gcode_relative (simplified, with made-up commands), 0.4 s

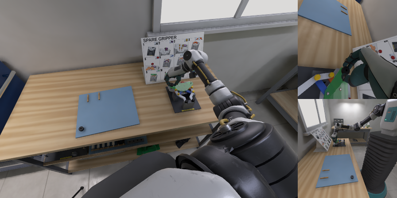R 465 -465 887, -1 0 -100, 71 71 -1, 18, tips 14 31 124, 23 63 125, 6 64 125, -10 40 58, -21 40 53. Base. Head -31 53. Camera 60 -45 1493, 51 -31 -80, -52 -85 0

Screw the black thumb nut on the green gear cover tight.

G91 G1 X0.1 Y0.4 Z0.1 A0.0 B0.0 C-35.4 S3.1
M100 (ring) -0.9 0.8 -1.3
M100 (little) -0.4 1.0 -1.0
